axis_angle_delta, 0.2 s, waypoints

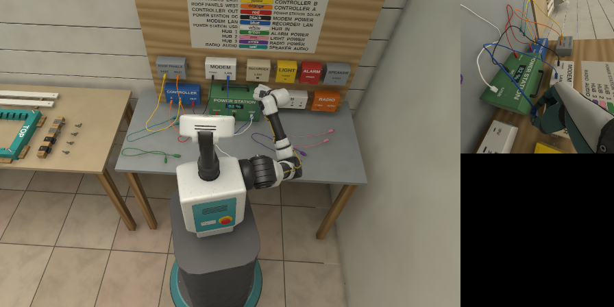R 575 -366 1076, 63 -40 -67, 52 85 -2, 2, tips 14 35 124, 16 60 125, 7 45 63, -10 43 56, -21 41 51. Base. Camera -548 52 2168, 59 -13 -80, -20 -98 1

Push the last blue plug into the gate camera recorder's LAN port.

position: 3.7 1.3 2.0; rotation: 0.10 -0.19 0.98 12.3; gripper: 0.0; thumb: 0.2 1.5 -0.5; index: 0.2 -1.4 -0.5; middle: 0.0 0.0 -0.1; ring: 0.0 0.0 0.1; little: 0.0 0.0 0.0
base: 0.0 0.0 0.0
